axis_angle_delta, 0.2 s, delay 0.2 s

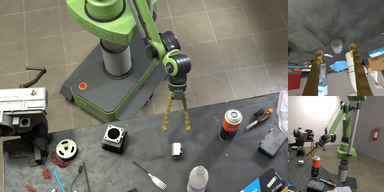R 429 657 888, 54 36 -76, -57 82 -2, 75. Camera 1082 990 2437, -39 -29 -87, -57 82 -2

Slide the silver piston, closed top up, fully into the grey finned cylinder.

position: 0.2 0.2 -0.4; rotation: 0.20 0.31 -0.93 1.1
